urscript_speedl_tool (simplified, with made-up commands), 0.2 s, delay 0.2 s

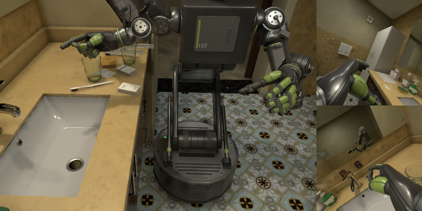R -253 336 705, -60 38 -71, -78 -4 63, 0, tips 33 78 95, 29 110 121, 5 40 64, -10 37 59, -22 36 56. L 239 333 491, -90 31 -30, -16 41 90, 96, tips 15 12 123, 21 -106 124, 4 -106 125, -13 -107 122, -28 -104 102. Camera 1339, 0 60 80, 100 -1 0

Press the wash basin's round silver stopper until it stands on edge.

right: speedl(in_tool([0.003, -0.040, 0.110, 0.53, -0.27, -0.75]), a=5)
right: rq_move(255)
right: set_thumb([0.000, 0.000, 0.000])
right: set_index([0.000, 0.000, 0.000])
right: set_middle([0.000, 0.000, 0.000])
right: set_ring([0.000, 0.000, 0.000])
right: set_little([-0.001, 0.005, -0.003])
left: speedl(in_tool([0.000, 0.000, 0.000, 0.00, 0.00, 0.00]), a=5)
left: rq_move(0)
left: set_thumb([0.000, 0.000, 0.000])
left: set_index([0.000, 0.000, 0.000])
left: set_middle([0.000, 0.000, 0.000])
left: set_ring([0.000, 0.000, 0.000])
left: set_little([0.000, 0.000, 0.000])
